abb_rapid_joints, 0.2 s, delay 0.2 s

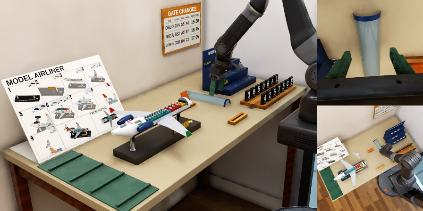R joints -13 34 107 -4 27 13, 500 30 60, 21 2 -98, -6 100 0, 72. Torso joints 422. Base. Camera -342 1382 596, 62 -70 -36, -76 -65 -4
MoveAbsJ [-13.4,33.7,107.3,-4.1,27.1,13.3], vmax, fine, tool0;
g_MoveTo 72.2;
Set_torso [421.7];
Set_base [0.0,0.0,0.0];

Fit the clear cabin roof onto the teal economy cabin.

MoveAbsJ [-13.2,34.2,107.2,-5.0,27.0,14.9], vmax, fine, tool0;
Set_base [0.0,0.1,0.0];
